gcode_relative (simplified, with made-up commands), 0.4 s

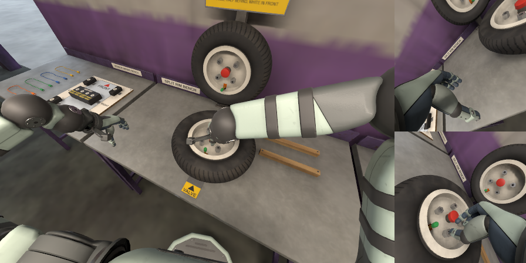R 470 15 189, 1 -1 -100, 99 13 1, 5, tips 12 26 104, 14 53 105, 5 35 67, -8 35 53. L 431 364 198, -1 0 -100, -100 6 1, 70, tips 13 2 105, 18 -81 105, 3 -81 105, -10 -81 102. Base. Camera 130 18 635, 64 10 -76, 16 -99 0

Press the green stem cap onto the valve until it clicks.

T1 G91 G1 X29.7 Y-107.3 Z12.1 A-0.1 B0.0 C-1.2 S32.4
T1 M100 (thumb) 0.0 -14.1 0.1
T1 M100 (index) -1.0 14.1 0.0
T1 M100 (middle) 0.0 0.3 -1.4
T2 G91 G1 X0.4 Y-1.1 Z0.2 A0.0 B0.0 C0.0 S69.9
